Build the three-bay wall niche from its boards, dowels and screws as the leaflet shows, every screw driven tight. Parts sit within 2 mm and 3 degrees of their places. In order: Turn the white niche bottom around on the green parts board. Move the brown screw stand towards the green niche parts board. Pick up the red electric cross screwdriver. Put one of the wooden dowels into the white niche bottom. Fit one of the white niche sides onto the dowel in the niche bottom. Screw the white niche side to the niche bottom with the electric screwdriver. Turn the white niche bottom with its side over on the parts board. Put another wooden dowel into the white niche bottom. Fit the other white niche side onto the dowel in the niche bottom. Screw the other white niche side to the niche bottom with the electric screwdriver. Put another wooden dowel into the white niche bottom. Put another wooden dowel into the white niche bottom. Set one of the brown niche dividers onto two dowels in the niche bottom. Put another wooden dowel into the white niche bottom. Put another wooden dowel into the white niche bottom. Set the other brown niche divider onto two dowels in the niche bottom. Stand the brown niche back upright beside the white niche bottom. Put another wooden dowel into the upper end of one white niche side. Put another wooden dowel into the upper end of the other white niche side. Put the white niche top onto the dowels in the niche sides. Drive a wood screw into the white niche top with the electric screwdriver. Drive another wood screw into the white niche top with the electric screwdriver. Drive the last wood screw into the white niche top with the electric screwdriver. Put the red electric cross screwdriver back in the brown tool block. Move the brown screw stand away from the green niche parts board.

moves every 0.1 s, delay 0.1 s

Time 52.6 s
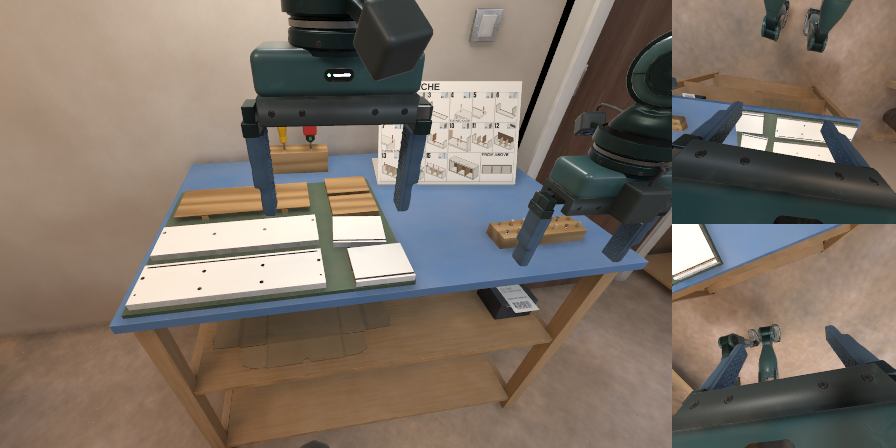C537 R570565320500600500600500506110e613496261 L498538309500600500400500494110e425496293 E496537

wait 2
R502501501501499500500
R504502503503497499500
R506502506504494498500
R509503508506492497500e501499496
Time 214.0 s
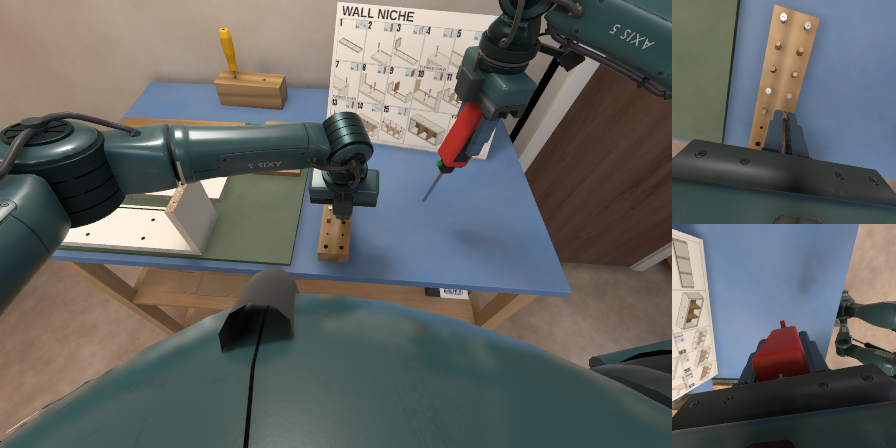C554 R551581352500600500518500402042e607540303 L501616344501598521600500494006e432549303 E489554

L452485530499480499500
L447489530499478499500
L444492527499477500500
L442493523499478500500
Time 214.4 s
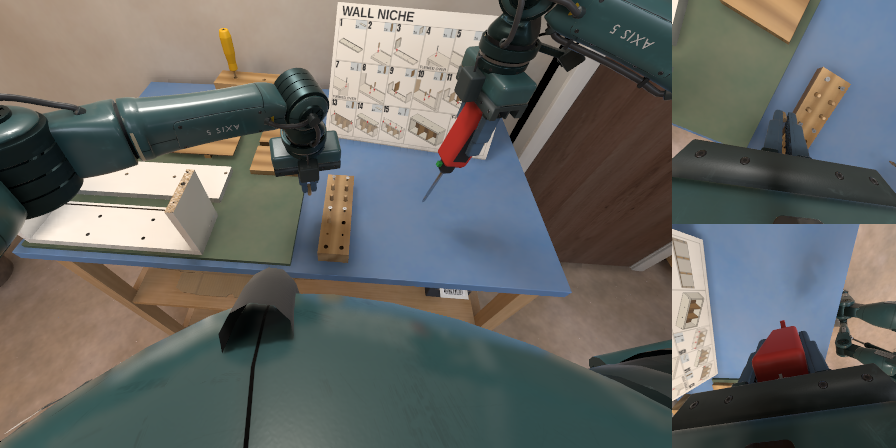C554 R551581352500600500518500402042e607540303 L482609356498598519598498522006e422545302 E489554

L441494520500478500500
L439495517500479501500
L439497513500480501500
L438498509501481501500
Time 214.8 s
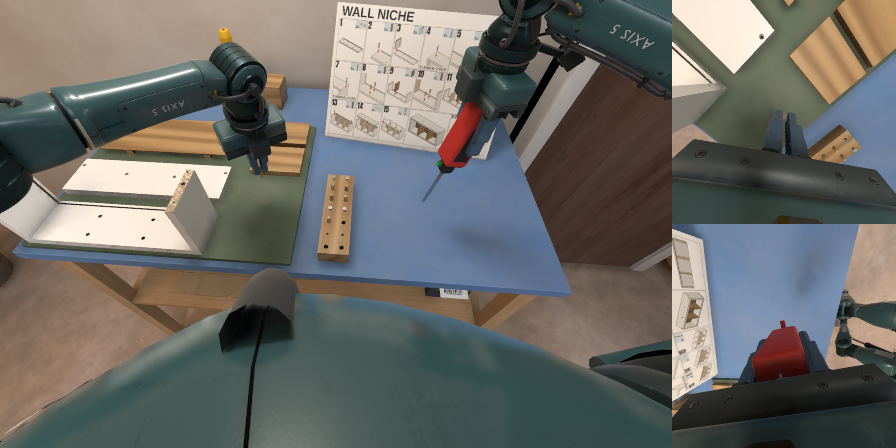C554 R551581352500600500518500402042e607540303 L453606366491598516583499556006e410543299 E489554

L437499504501482501500e473494487
L436499500501483502500
L437500496500485502500
L438502492500488501500
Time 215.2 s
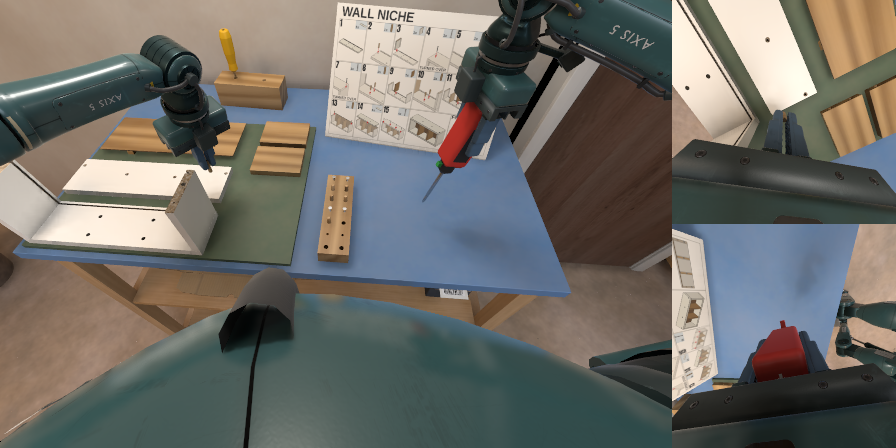C554 R551582352500600500518500402042e607540303 L426606367485598514566499575006e398542293 E489554

L439503488500492501500
L440504484500496501500
L442505480500498500500
L443507476
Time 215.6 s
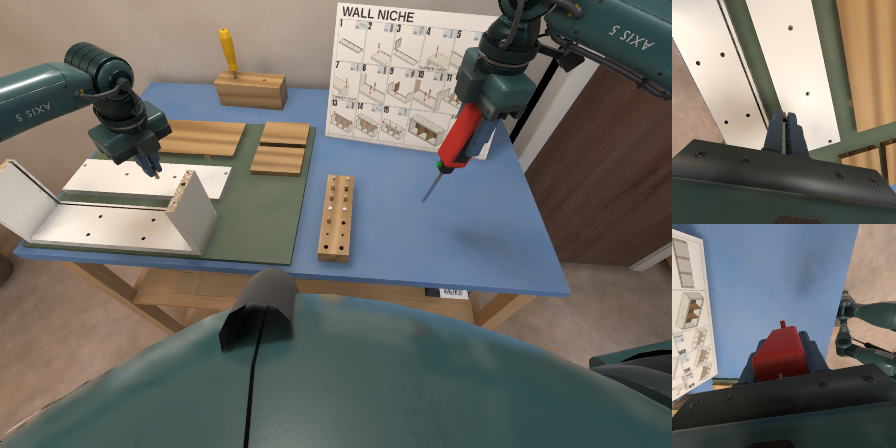C554 R551582352500600500518500402042e607540303 L399608362483598512557500582006e385542283 E489554

L445509472
L453512473
L465516477
L479514485
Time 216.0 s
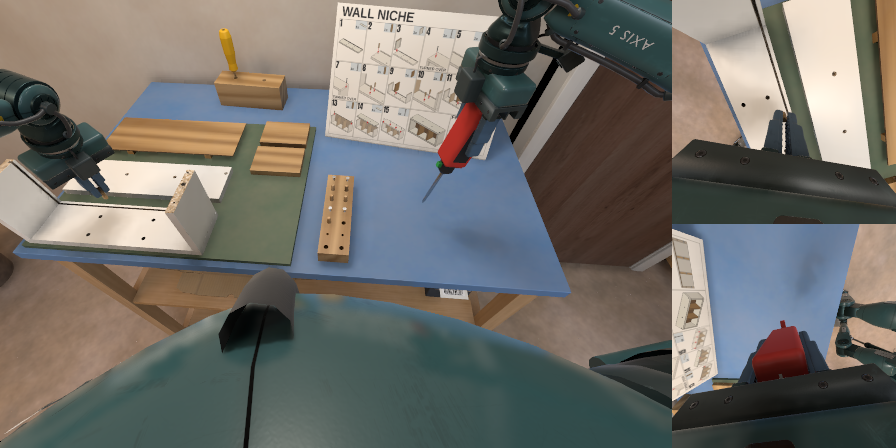C554 R551582352500600500518500402042e607540303 L378612351483598512557500582006e376544270 E489554

L491507493
hold
hold
L501504501501500500500
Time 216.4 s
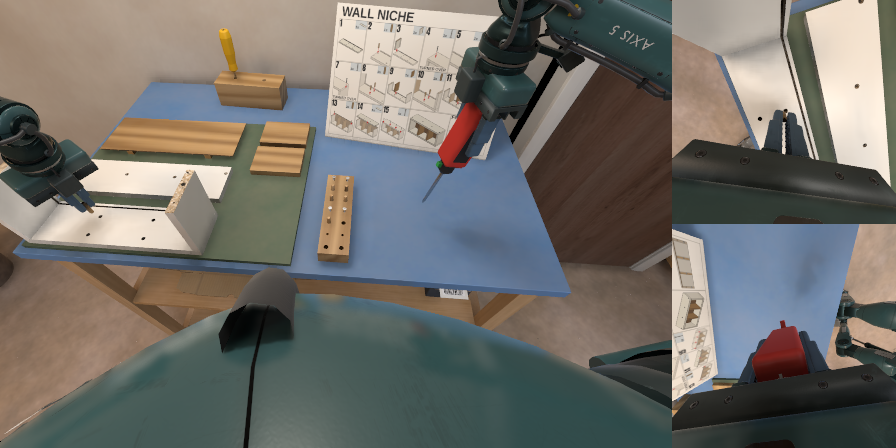C554 R551582352500600500518500402042e607540303 L374615348483598512557500582006e374544269 E489554

L502508502501500499500
L502510502501500498500
L501509502502500498500
L500507501
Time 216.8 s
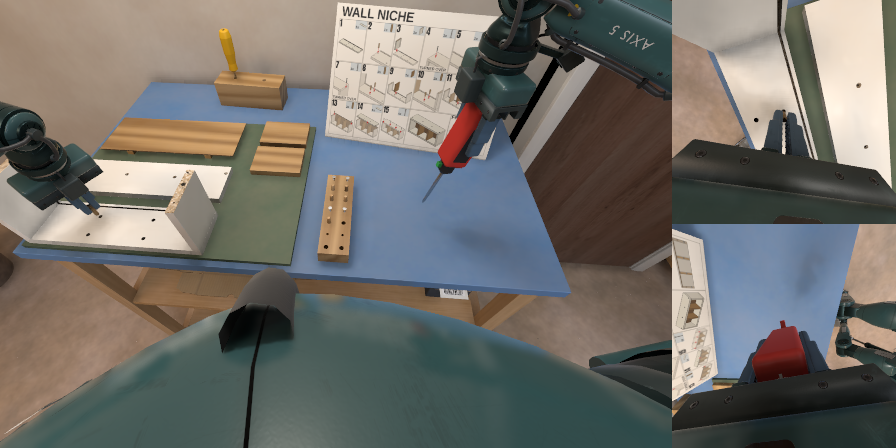C554 R551582352500600500518500402042e607540303 L374618349485598513557498582006e375546269 E489554

L500506500
L500506501
L500508500
L500510500
